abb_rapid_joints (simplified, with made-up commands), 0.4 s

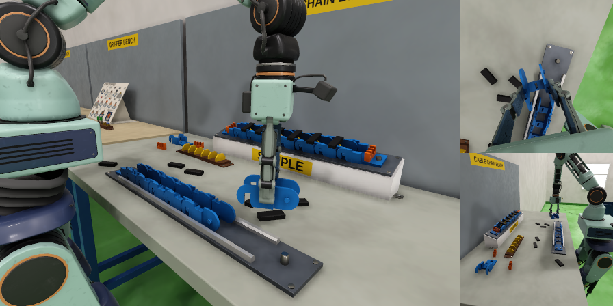R joints 19 39 -46 113 40 44 -27, 287 -371 106, 0 -1 -100, -88 -48 0, 57. Torso joints 426. Base. Camera -78 -625 282, 69 67 -26, 70 -71 2
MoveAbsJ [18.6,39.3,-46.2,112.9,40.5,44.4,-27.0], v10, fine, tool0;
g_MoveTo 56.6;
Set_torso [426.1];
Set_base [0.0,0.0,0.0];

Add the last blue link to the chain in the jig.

MoveAbsJ [12.6,37.3,-53.8,124.2,46.6,41.8,-10.1], v200, fine, tool0;
g_MoveTo 47.4;
Set_base [0.0,0.3,0.0];
